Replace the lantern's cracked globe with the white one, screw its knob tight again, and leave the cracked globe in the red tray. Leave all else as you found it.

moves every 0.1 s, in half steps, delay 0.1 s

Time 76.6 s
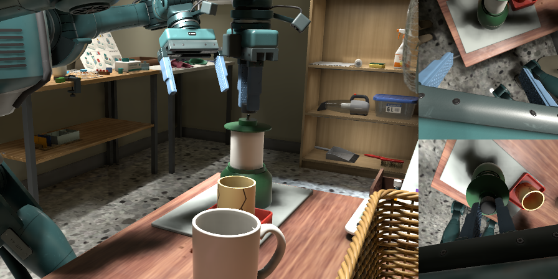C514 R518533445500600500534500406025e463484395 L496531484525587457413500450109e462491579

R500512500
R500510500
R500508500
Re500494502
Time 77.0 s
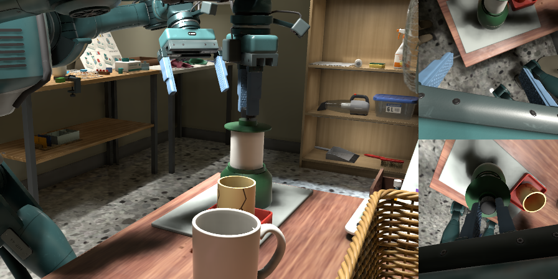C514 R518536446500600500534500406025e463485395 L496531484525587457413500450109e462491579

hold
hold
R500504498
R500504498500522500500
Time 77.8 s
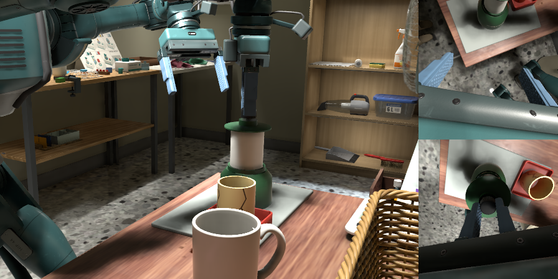C514 R518536446500600500494500400025e463484395 L496531484525587457413500450109e463491579

R500504498500620500500 L500500500
R501504496500620500500e498486502
R500504498500620502500
R500504498500620502500
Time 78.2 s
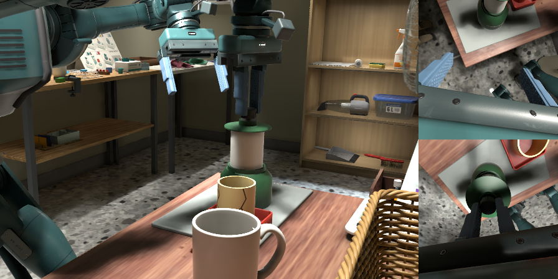C514 R518536446500600500421500439025e462482396 L496531484525587457413500450109e463491579

R500504498500620502500
R501504496500606500500
R501504496498576502500
R499504496498552502500
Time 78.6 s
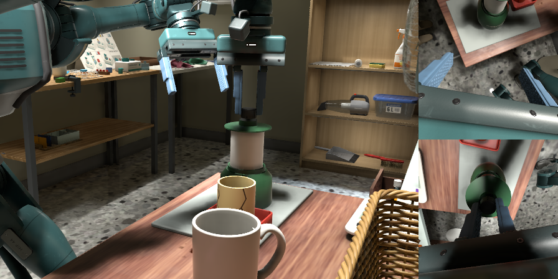C514 R518536446500600501401500516025e462479396 L496531484525587457413500450109e463491579

R498506498500542502500
R498504498500540500500
R498504498500540502500
R498504498500554502500e499490504
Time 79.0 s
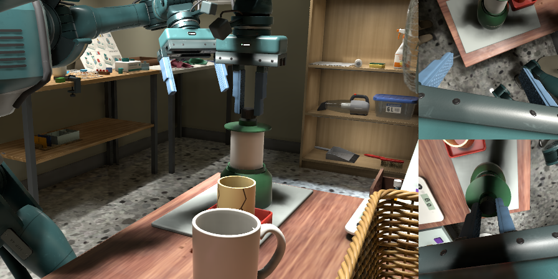C514 R518536446500600500411500545025e461479396 L496531484525587457413500450109e463491579

R498506498500584502500
R498506498500608502500
R498506498500618502500
R498506498500620502500
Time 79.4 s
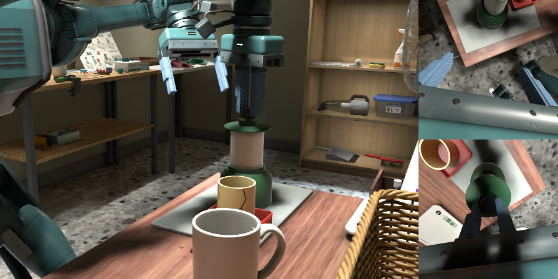C514 R518536446501600500450500587025e461476397 L496531484525587457413500450109e463491579

R498506498500620502500
R498506500500620502500e495482513
R498506500500620502500
R498506500502620502500
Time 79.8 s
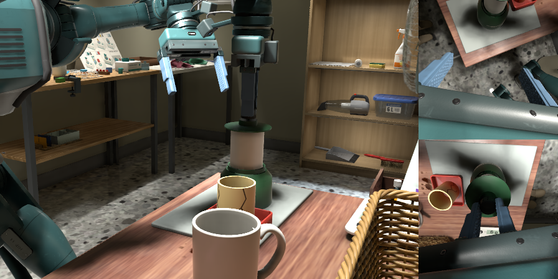C514 R518536446501600500523500597025e460473399 L496531484525587457413500450109e463491579

R498506500502618502500
R498506500500618502500
R500506500500620502500
R500506500500620502500
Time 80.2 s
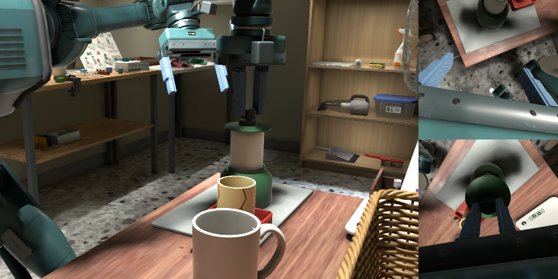C514 R518536445500600500593500537025e459470401 L496531484525587457413500450109e463491579

R500506500500620502500
R500506500500598502500e494484517
R500506500500552502500
hold
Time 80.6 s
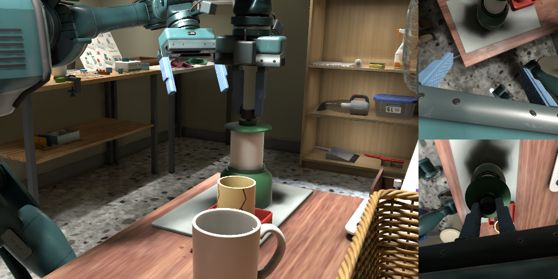C514 R518536445500600500591500459025e458466403 L496531484525587457413500450109e463491579

R500506500500504500500
hold
hold
R500500500
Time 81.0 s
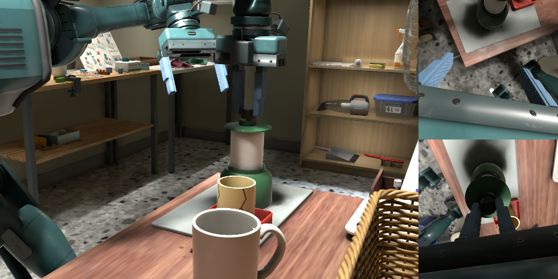C514 R518536445500600500588500452025e457466404 L496531484525587457413500450109e463491579

hold
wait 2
R500500500500500500513
hold
hold
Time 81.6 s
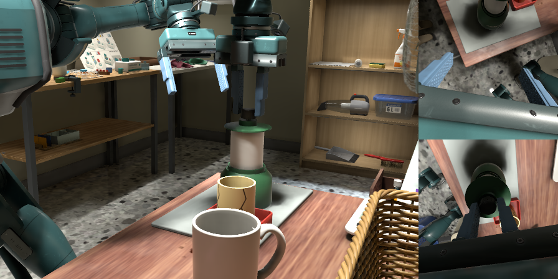C514 R518536445500600500588500452034e457466404 L496531484525587457413500450109e463491579

hold
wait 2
R500504500500450500500
R500506502500400500500
R500504500500378500500
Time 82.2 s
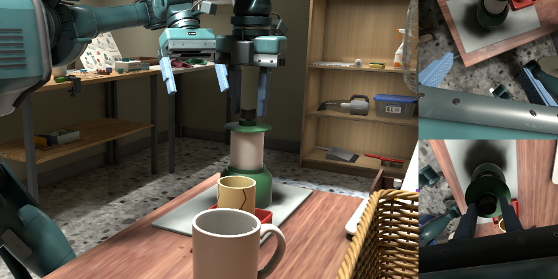C514 R518536445500600500593500463038e458466403 L496531484525587457413500450109e463491579

R502500500500376500500
R502500500500376500500
R500500500500376500500
R500500500500376498500
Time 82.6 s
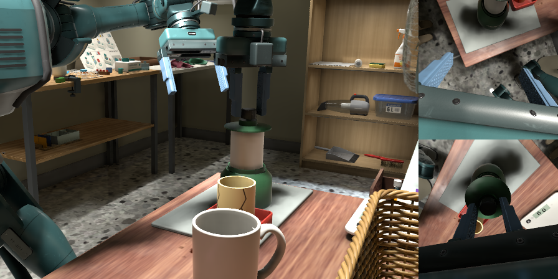C514 R518536446499600500587500549038e459471401 L496531484525587457413500450109e463491579

R498498500500376498500
R500498500500376500500e502512492
R500500500500376500500
R500500500500376500500
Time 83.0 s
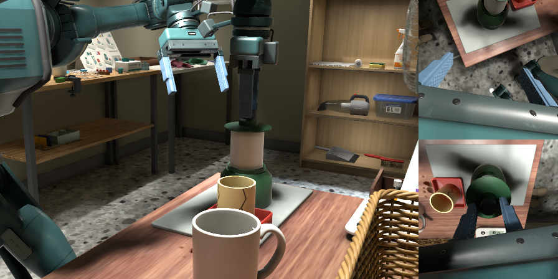C514 R518536445500600500516500599038e460474398 L496531484525587457413500450109e463491579

R500500500500376500500
R500500500500376500500
R500502500502376500500
R500500500502376500500
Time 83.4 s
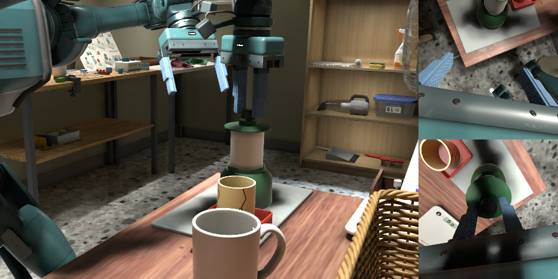C514 R518536446500600500433500574038e461478397 L496531484525587457413500450109e463491579

R500500500500378498500e501506496
R500500500500378498500
R500500500500376500500
R500500500500376500500
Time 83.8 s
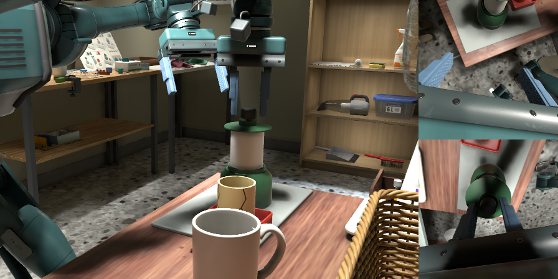C514 R518536446500600500400500495038e462480396 L496531484525587457413500450109e463491579

R500500500500376500500
R500500500500376500500
R500500500500384500482
R500500502500426500500
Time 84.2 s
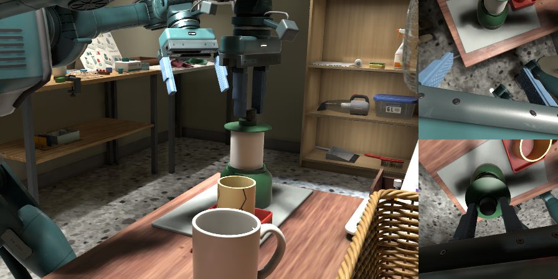C514 R518536445500600500442499419038e463483396 L496531484525587457413500450109e463491579

R500500500500472500500
hold
R500500500500508500500
R500500500500550500500
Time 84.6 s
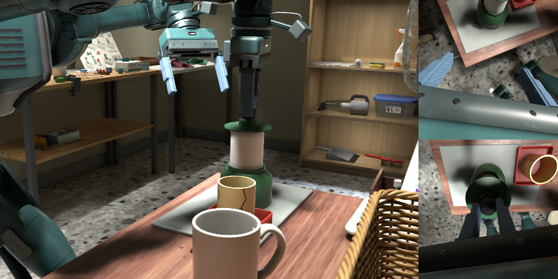C514 R518536446500600500471500404025e463484396 L496531484525587457413500450109e463491579

R500500500500594500500e496486499
R500500500500618500500
R500500500500624500500
R500500500500624500500
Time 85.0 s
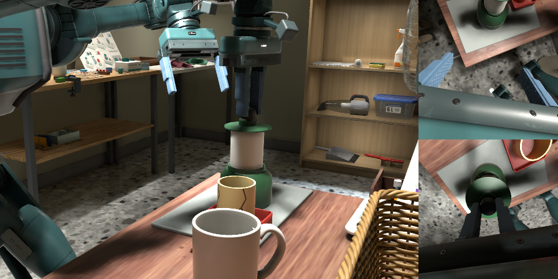C514 R518536446500600500425500434025e462482396 L496531484525587457413500450109e463491579

R500500500500624500500
R500500500500624500500
R500500500500624500500e495482505
R500500500500622502500
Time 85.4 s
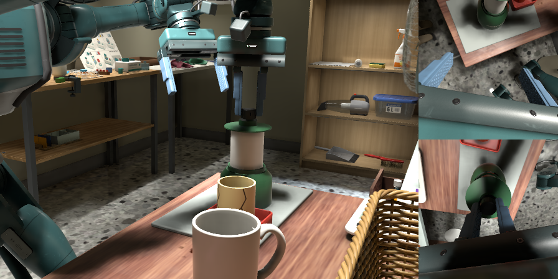C514 R518536446500600500402500518025e462480396 L496531484525587457413500450109e463491579

R500502500500622502500
R500502500500624502500
R500502500500624500500
R500502500500624500500
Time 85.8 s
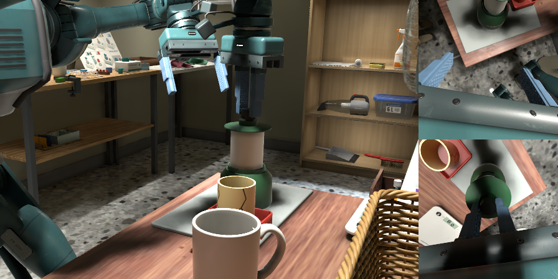C514 R518536446500600500452500588025e461477397 L496531484525587457413500450109e463491579

R500502500500624500500e496480509
R500502500500624502500
R500502500500624502500
R500502500500624502500
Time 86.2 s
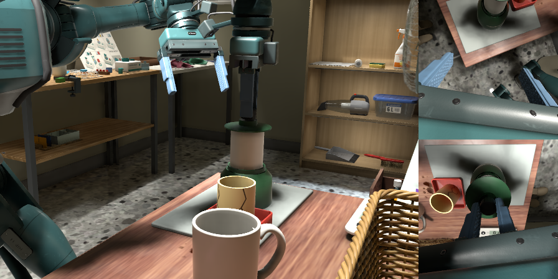C514 R518536446500600500538500592025e460473399 L496531484525587457413500450109e463491579

R500502500500624500500
R500502500500624502500
R500502500500624502500
R500502500500624502500e492478519
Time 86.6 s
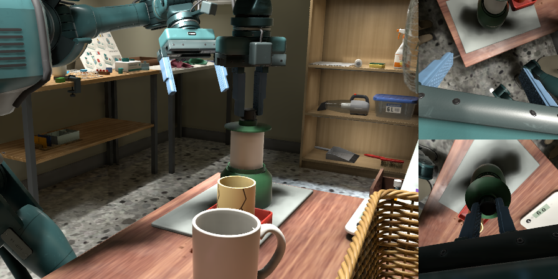C514 R518536446500600500596500528025e459470401 L496531484525587457413500450109e463491579

R500502500500614502500
R500502500500574502500
hold
hold
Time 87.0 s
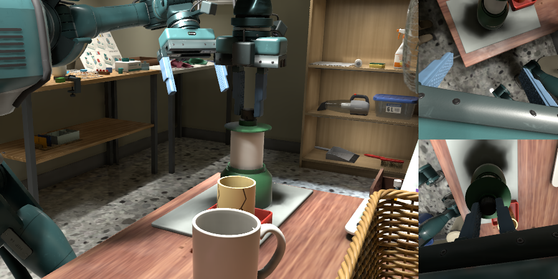C514 R518536446500600500589500455025e458466404 L496531484525587457413500450109e463491579

R500502500500500500500
hold
hold
R500502500500500502513
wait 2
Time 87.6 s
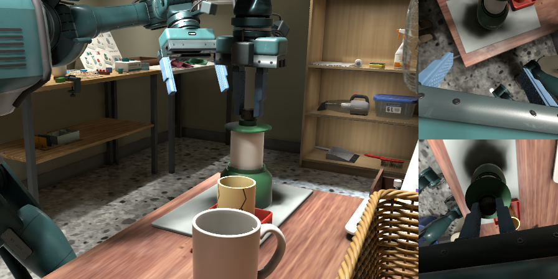C514 R518536446500600500588500452028e458466404 L496531484525587457413500450109e463491579

hold
R500498500500492498500
R500498500500450498500
R500498500500404500500
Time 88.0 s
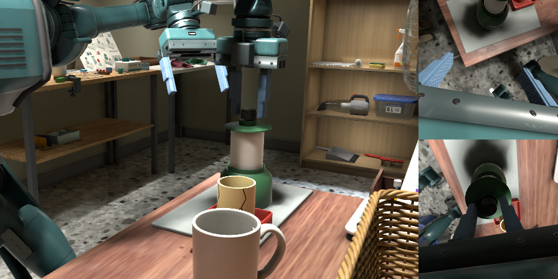C514 R518537446500600500589500454038e458466404 L496531484525587457413500450109e463491579

R500498500500382500500
R500498498500378500500
R500500498500376500500
R500500500500376500500
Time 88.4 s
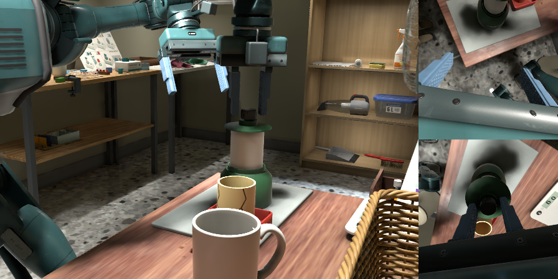C514 R518536446500600500596500529038e459470401 L496531484525587457413500450109e463491579

R500500502500376500500
R500500500500376498500
R500500500502376498500
R500500500502376500500
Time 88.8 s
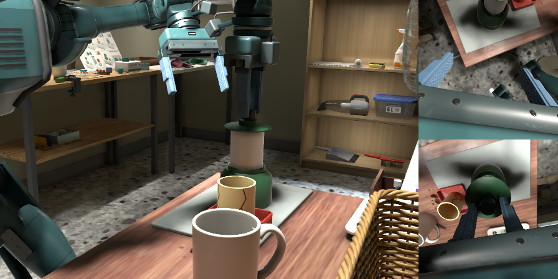C514 R518536446500600500538500593038e460474399 L496531484525587457413500450109e463491579

R500502500500376500500e502508498
R500500500500378500500
R500500500500376500500
R500500500500376500500
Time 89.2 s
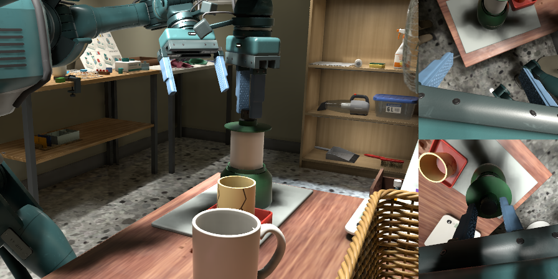C514 R518536446499600500451500587038e461476398 L496531484525587457413500450109e463491579

R500500500500376498500
R500500500502376500500
R500500500502376500500
R500500500500378500500
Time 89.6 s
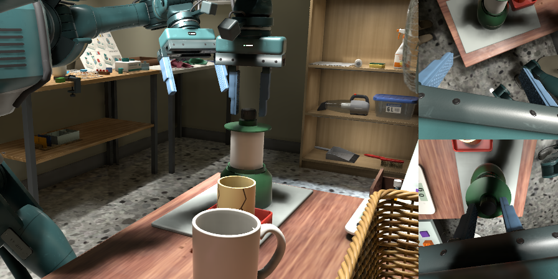C514 R518536446500600500401500516038e462480396 L496531484525587457413500450109e463491579

R500502500500376498500
R500500500500376500500
R500500500500376500500
R500500500500384500482e500502500
